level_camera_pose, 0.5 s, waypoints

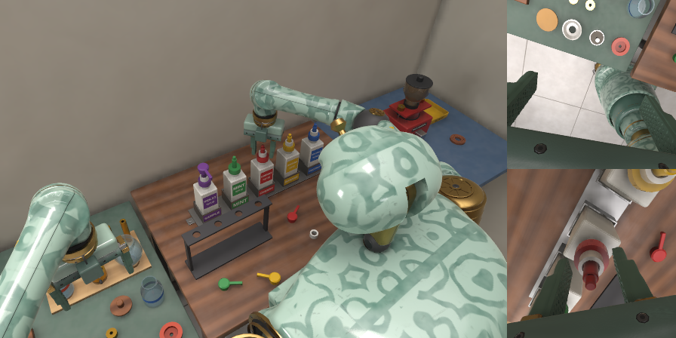R 43 819 893, 0 100 0, 97 0 -25, 45. L -274 664 361, 0 100 0, 79 0 61, 110. Base. Camera 993, 1 71 71, 100 -2 0
R511705473500600500597500475045 L432666340500600500579500561110 B500500500

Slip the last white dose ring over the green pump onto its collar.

R512692471500600500597500477045
